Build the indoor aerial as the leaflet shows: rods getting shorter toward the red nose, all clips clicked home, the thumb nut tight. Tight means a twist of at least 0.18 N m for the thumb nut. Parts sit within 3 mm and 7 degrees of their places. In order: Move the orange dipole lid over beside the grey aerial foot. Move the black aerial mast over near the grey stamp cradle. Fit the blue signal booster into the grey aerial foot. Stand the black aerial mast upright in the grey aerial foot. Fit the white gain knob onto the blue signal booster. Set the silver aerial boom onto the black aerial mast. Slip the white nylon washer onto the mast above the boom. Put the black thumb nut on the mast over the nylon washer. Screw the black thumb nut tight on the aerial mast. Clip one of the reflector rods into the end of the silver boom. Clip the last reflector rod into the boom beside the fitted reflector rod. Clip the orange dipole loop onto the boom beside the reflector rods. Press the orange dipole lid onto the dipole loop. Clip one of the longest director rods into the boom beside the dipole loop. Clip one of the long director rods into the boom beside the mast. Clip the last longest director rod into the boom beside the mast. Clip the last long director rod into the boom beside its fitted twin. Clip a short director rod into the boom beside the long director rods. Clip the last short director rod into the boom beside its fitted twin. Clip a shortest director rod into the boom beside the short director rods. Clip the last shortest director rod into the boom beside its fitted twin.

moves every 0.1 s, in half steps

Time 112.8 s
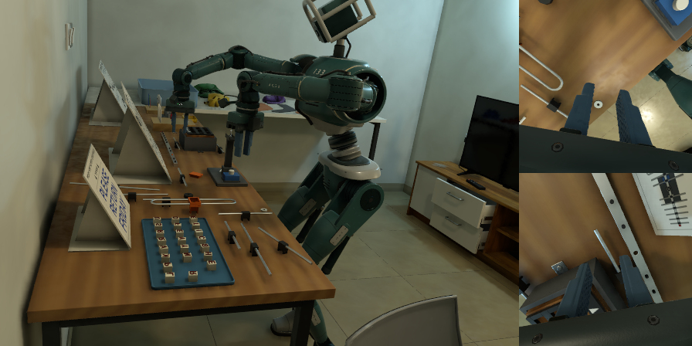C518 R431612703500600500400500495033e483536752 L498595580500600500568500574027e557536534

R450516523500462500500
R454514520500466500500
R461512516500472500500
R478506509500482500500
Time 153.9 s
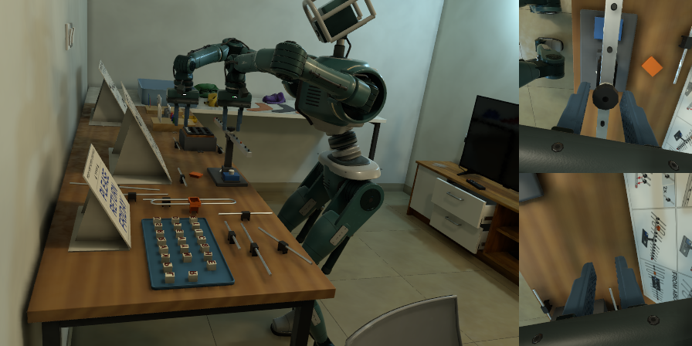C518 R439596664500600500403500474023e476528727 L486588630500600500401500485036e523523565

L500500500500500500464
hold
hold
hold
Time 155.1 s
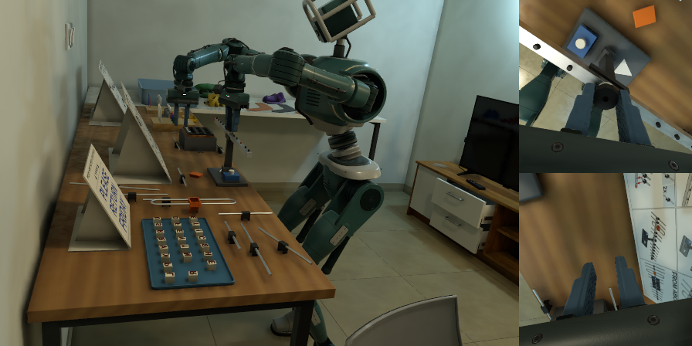C518 R439596664500600500403500474023e476528727 L486588630501600499444501583026e521528565

L498500501501614504500
L498500501501614504500
L498500501503614503500e502512493
L498500501503612503500
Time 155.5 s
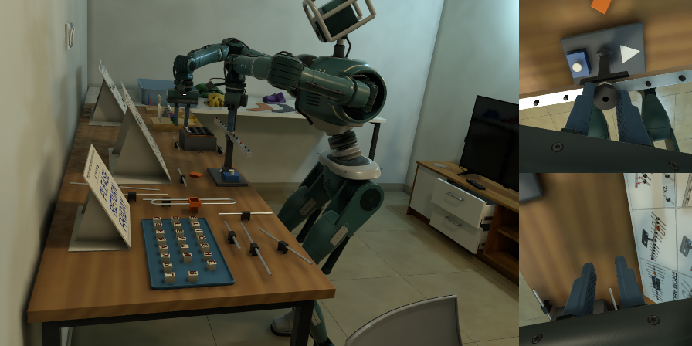C518 R439596664500600500403500474023e476528727 L486588630501600499522501597026e521530564

L498500501503612503500
L498500501503614503500
L498500501501614502500e501508496
L498500501501614502500
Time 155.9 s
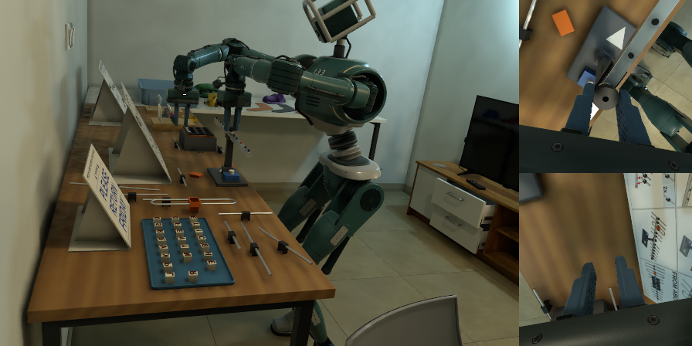C518 R439596664500600500403500474023e476528727 L486588630500600500586500551026e521533564

L500498500501614502500
L500498500501612502500
L498498501501612504500e501504498
L498498501501614504500
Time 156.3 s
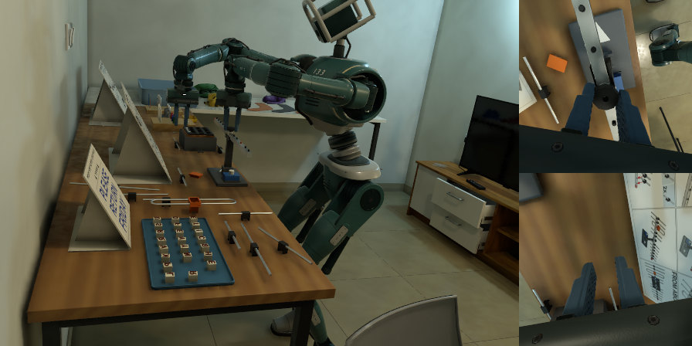C518 R439596664500600500403500474023e476528727 L486588630501600500596499472026e520535563

L498498501501614504500
L498498501501614504500
L498498501501614504500
L498498501502614506500e503504495
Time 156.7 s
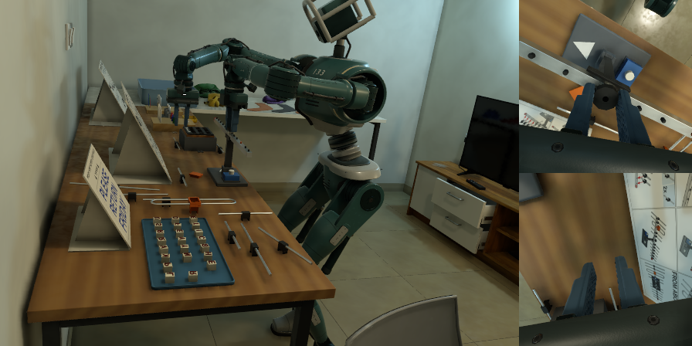C518 R439596664500600500403500474023e476528727 L486588630502600499545498411026e520538564

L500498500502612506500
L500498500503612503500
L500498500503614503500
L500498500503614503500e501504498
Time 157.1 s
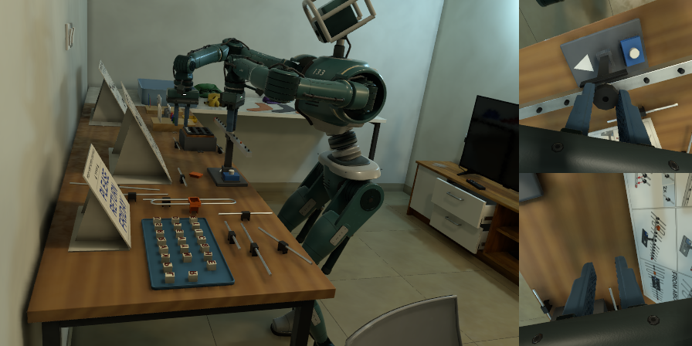C518 R439596664500600500403500474023e476528727 L486588630500600499466499406026e520539564

L500498500502606501500
L500498500501568502500
hold
hold
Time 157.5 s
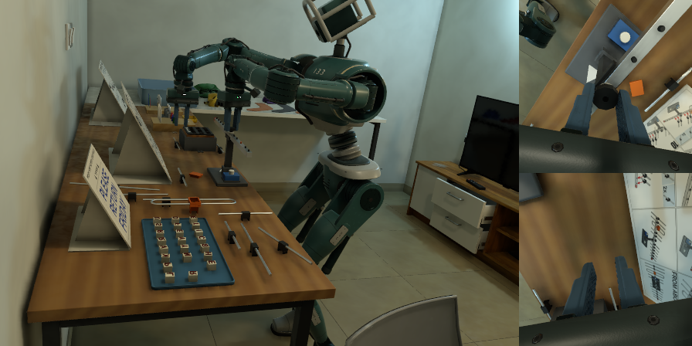C518 R439596664500600500403500474023e476528727 L486588630500600499425500434026e520540563

hold
L500498500502500499510
hold
L500500500
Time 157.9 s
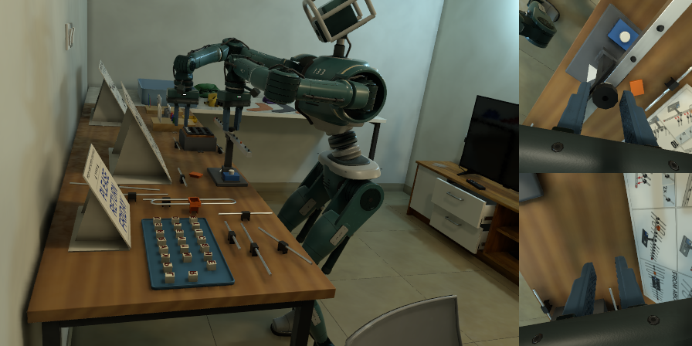C518 R439596664500600500403500474023e476528727 L486588630500600500425500434036e520540563

L500502500500500500500
L500502500500476500500
L500500500500434500500
L500500500499400498500e502488499
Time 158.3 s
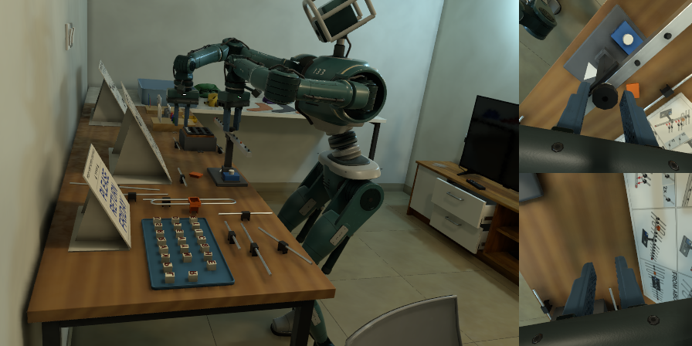C518 R439596664500600500403500474023e476528727 L486588630500600500440500420036e520540563

L500500500499388498500
L500500500501386498500
L500498500502386499500
L500500500501388498500e500492500
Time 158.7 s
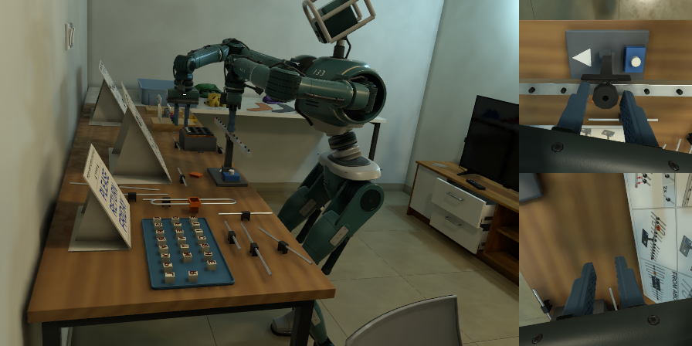C518 R439596664500600500403500474023e476529727 L486588630500600500517500401036e520538563

L500500500499388498500
L500500500499388498500
L500502500499386498500e502490499
L500500500501386498500
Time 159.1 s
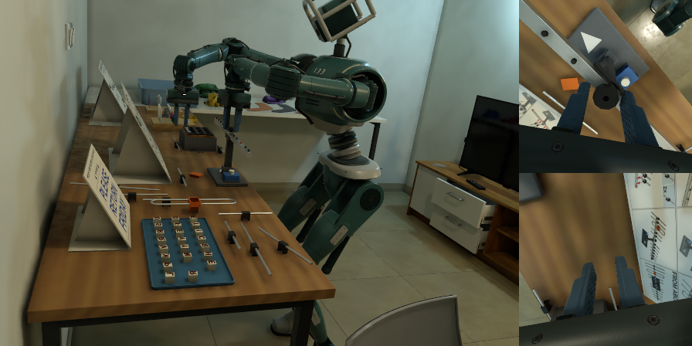C518 R439596664500600500403500474023e476528727 L486588630500600500583500444036e520536563

L500500500501386498500
L500500500501388498500e502490499
L500500500499388498500
L500500500499388498500
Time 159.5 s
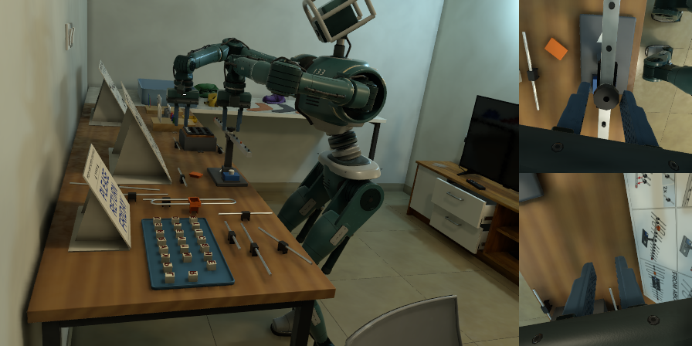C518 R439596664500600500403500474023e476528727 L486588630500600500599500512036e521534563

L500500500499386498500e501488502
L500500500501386498500
L500500500501388498500e502484501
L500500500501388498500
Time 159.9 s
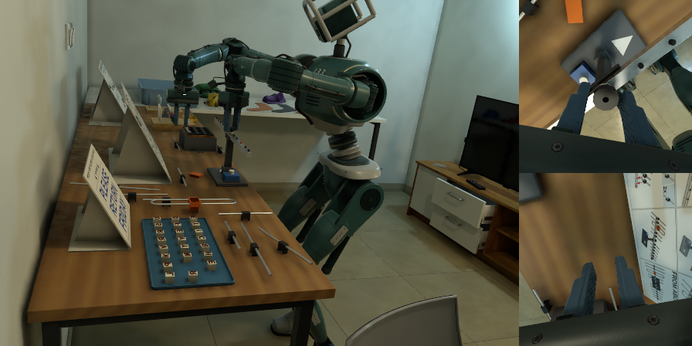C518 R439596664500600500403500474023e476528727 L486588630500600500551500586036e521532564

L500498500499386498500
L500500500499386498500e502484501
L500500500499388498500
L500500500500388500500
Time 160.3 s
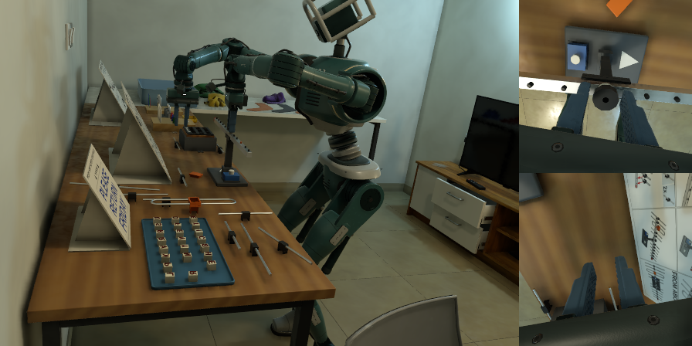C518 R439596664500600500403500474023e476528727 L486588629500600500472501596036e521529564

L501500502502386499500e504484501
L500500500501386498500
L502500499501386498500
L500500500499388498500e503482503
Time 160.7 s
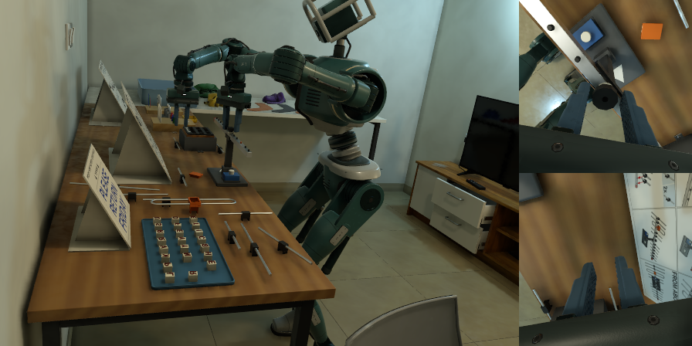C518 R439596664500600500403500474023e476528727 L486588630500600500411500545036e522526564

L500500500499388498500
L500500500500412500500
L500500500500454500500
hold
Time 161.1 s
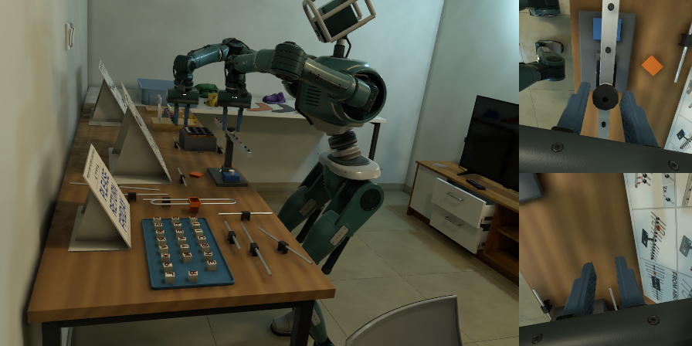C518 R439596664500600500403500474023e476528727 L486588630500600500401500488036e522523565

L500500500
hold
L500500500500500500464
hold
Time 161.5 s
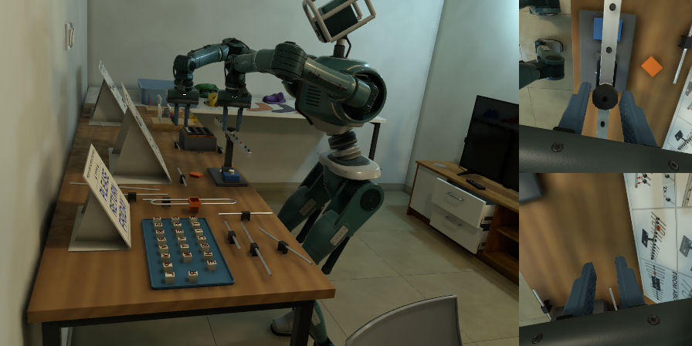C518 R439596664500600500403500474023e476528727 L486588630500600500401500486034e522523565

hold
L500500500
hold
hold
L500500500500524500500
